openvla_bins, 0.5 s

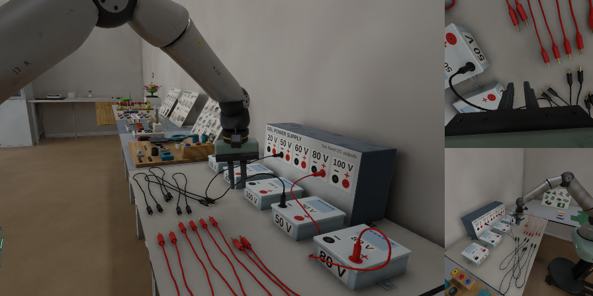R 42 97 727, 6 95 29, -100 7 -4, 19. Base. Camera 375, 3 -97 -25

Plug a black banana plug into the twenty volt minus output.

84 137 145 56 116 120 43 128 128 128
